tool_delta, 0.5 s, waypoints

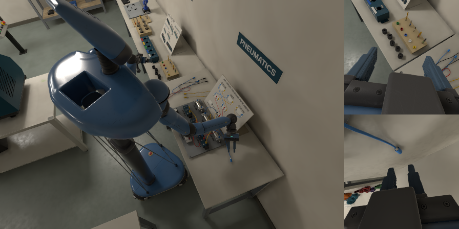R 294 1258 540, -3 65 -76, 97 -17 -18, 26. L -325 997 1266, 26 64 72, 94 0 -33, 94. Base. Camera 2134, -8 82 57, 100 10 0

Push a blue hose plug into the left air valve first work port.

R515496524493490469500 L500500500 B500500501
